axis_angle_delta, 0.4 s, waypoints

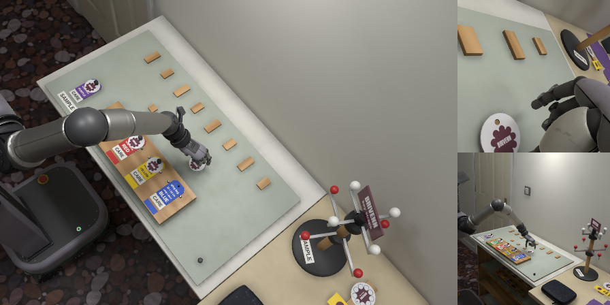R 498 -401 62, 2 -2 -100, 43 -90 3, 43, tips 12 1 104, 13 77 105, 5 36 62, -8 34 56. Base. Camera 110 -797 1314, 35 25 -90, 76 -64 11

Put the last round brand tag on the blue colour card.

position: 0.1 -0.1 -3.9; gripper: 4.3; thumb: 0.0 0.0 0.0; index: 0.0 0.0 0.0; middle: 0.0 0.0 0.0; ring: 0.0 0.0 0.0
